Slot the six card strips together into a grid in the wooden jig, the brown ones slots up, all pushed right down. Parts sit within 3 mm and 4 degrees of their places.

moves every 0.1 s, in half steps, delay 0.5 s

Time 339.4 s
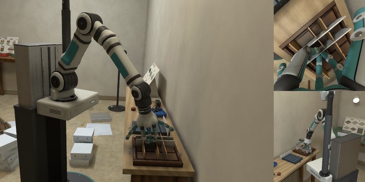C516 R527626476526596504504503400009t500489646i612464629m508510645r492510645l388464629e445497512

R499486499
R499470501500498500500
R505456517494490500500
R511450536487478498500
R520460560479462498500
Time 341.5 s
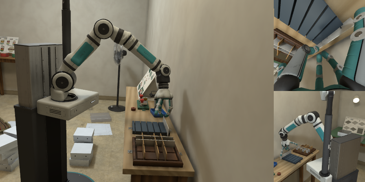C516 R550615535506593465599490492012t500486647i612464629m508511646r491512646l388464629e460504543

hold
hold
hold
R497508500
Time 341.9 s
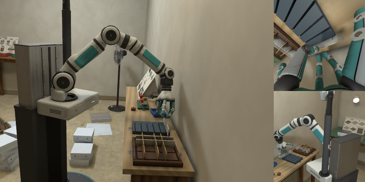C516 R552620541501593463600500504012t500486647i612464629m508511646r491512646l388464629e465510546

R497520500
R499526499
R499522499
R499514499
R497506500
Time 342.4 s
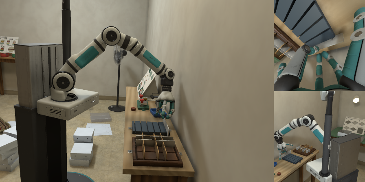C516 R552621541501593463600500504012t500486647i612464629m508511646r491512646l388464629e466510546

hold
hold
hold
Rt500507498m497496498r503496498
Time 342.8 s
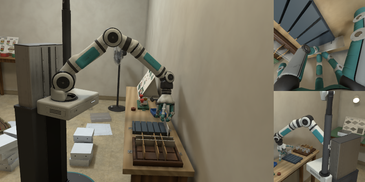C516 R553626541501593463600500504012t500486647i612464629m508511646r491512646l388464629e468512547

hold
Rt500507498m497496498
Rt500507497m497496498r503497498
Rt500507497r503497498
Rt500507497m496496498
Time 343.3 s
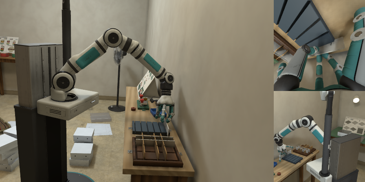C516 R552627541501593463600500504011t500487647i612464629m508511646r492511646l388464629e468512547

Rt500507497m496496497
Rt500508496
hold
Rm497495497
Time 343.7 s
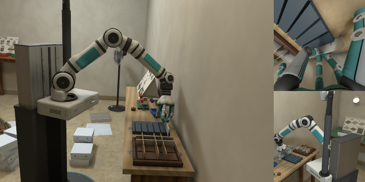C516 R552627541501593463600500504003t500493645i612464629m507509645r493509645l388464629e468512547

Rr503496498
hold
R499496499
R497484497
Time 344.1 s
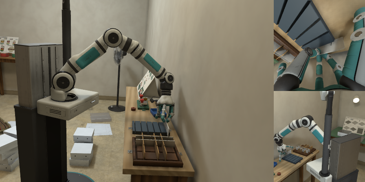C516 R552627541501593463600500504003t500494645i612464629m506509646r493509645l388464629e468512547

R496470496500498500500
R491456478500488500500
R483448455500476500500
R475448431503462500500
R470456414504450502500
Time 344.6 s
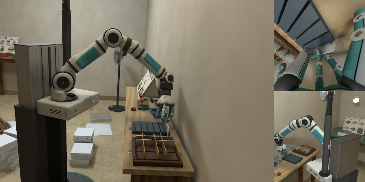C516 R553626541501593463600500504003t500494645i612464629m506509646r493510646l388464629e467512547

R466462404501446501500
R466464404501446501500
R467470405501446501500
R467476408500448500500
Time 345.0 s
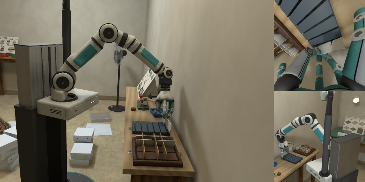C516 R550616532508593464598500522003t500494645i612464629m507509646r493510646l388464629e459503542

R470486414500452500500
R471494418500454500500
R475500423499456499500
R475498425499458499500
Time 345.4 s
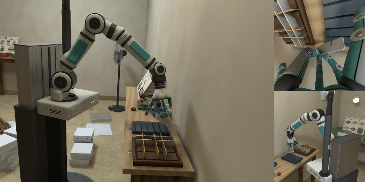C516 R543609512520594472581500559003t500494645i612464629m507509646r493510646l388464629e445494533

R473500430499460499500
R476500432499462499500
R477502434499462499500
R477504434499462499500
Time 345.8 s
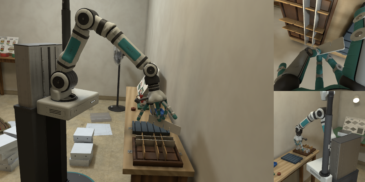C516 R538607495529594481556499583003t500494645i612464629m507509646r493510646l388464629e437491526

R477506434499462499500
R477506437497464500500
R480510445497470500500
R485512460499476499500
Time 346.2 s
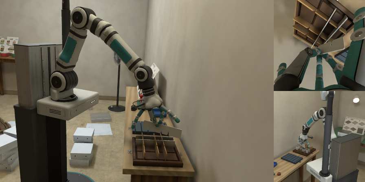C516 R533608480534593490529499596003t500494645i612464629m507509646r493510646l388464629e435491521

R491512476499484499500
R492510488
R496506496
hold
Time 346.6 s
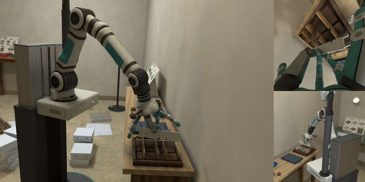C516 R529610467536593499504500600003t500494645i612464629m507509646r493510646l388464629e436493514

R499498501
R499498501500498500500
hold
hold
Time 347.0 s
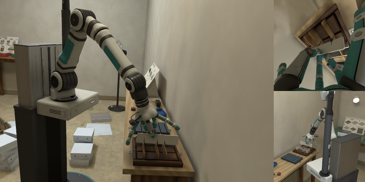C516 R527612463537593501496500600003t500494645i612464629m507509646r493510646l388464629e437494511

R497502500506500497500
R497506497510500496500
R497508497
R499510499
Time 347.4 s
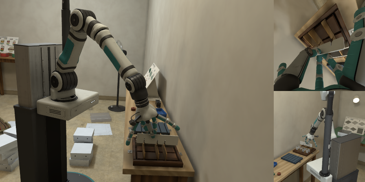C516 R527612464537593501496500600003t500494645i612464629m507509646r493510646l388464629e437494511

R499512501
R499514501
R499518501
R497522500
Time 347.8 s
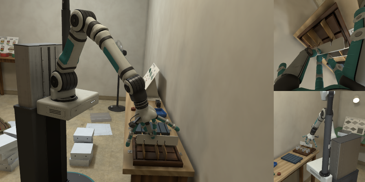C516 R527613463538592505496496600003t500494645i612464629m507509646r493510646l388464629e438495509

R497526500
R497526500
R499520501
R497514500
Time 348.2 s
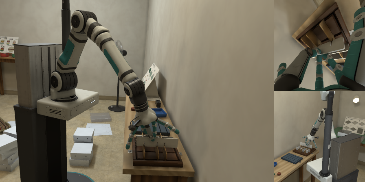C516 R527617463538592505496496600003t500494645i612464629m507509646r493510646l388464629e439496508

R497512500
R497510500
R500508500
R500506500
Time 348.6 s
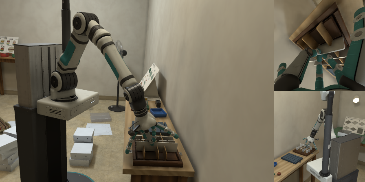C516 R527623463538592505496496600003t500494645i612464629m507509646r493510646l388464629e442498506

R499504501
R497500500
hold
hold
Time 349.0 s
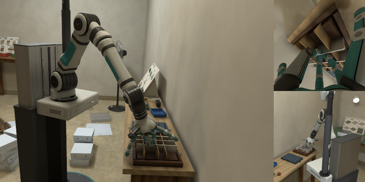C516 R527625463538592505496496600003t500494645i612464629m507509646r493510646l388464629e443499505

Rt500496500m502502500r498502500
hold
Rt500496500m502502500
Rt500496500m501502500r499502500
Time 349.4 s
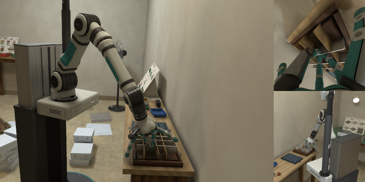C516 R527626463538592505496496600003t500494645i612464629m507509646r493510646l388464629e443499505

Rt500494501m500501500r500501500
Rt500496501m500500501r500500501
hold
hold
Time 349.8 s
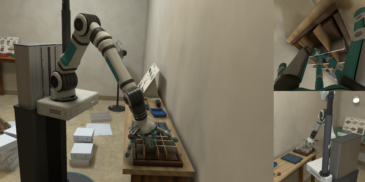C516 R527626463538592505496496600008t500491645i612464629m508511646r492511646l388464629e443499505

hold
R499484501
R497466503
R495444513
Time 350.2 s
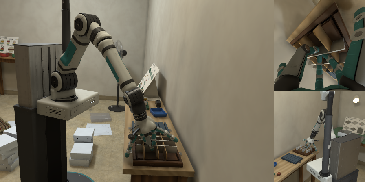C516 R527626463538592505496496600013t500486646i612464629m508512647r491512647l388464629e443499505

R490426528497500500500
R482418554494500500500
R477418575493502501500
R475426582491502502500
R477436575493500501500
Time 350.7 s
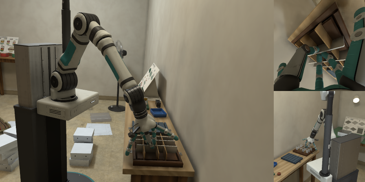C516 R527621464538592505496496600012t500486646i612464629m508511647r491512647l388464629e440496508

R483452559496500501500
R487464542496500501500
R490476525499500501500
R492486515
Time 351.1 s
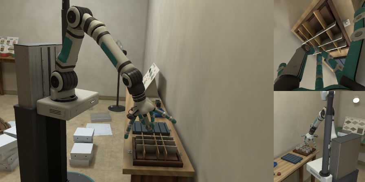C516 R524604477538592500497501600012t500486646i612464629m508511647r491512647l388464629e426488522

R497492506
R499496501500500500500
hold
hold
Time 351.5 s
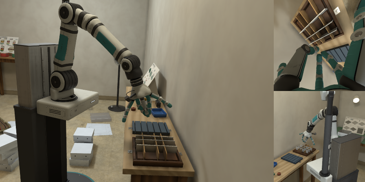C516 R520594488537593496497506600012t500486646i612464629m508511647r491512647l388464629e416486529

hold
hold
hold
hold
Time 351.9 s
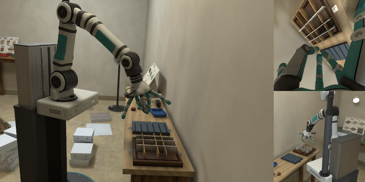C516 R520593490537593496497505600012t500486646i612464629m508511647r491512647l388464629e416486529

hold
hold
hold
hold
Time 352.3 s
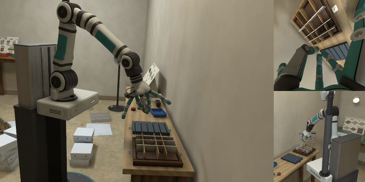C516 R520593490537593496497505600012t500486646i612464629m508511647r491512647l388464629e416486529

hold
hold
hold
hold
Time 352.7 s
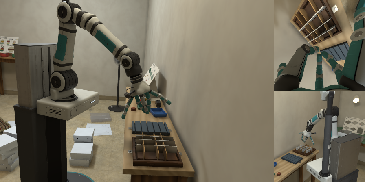C516 R520593490537593496497505600012t500486646i612464629m508511647r491512647l388464629e416486529

done
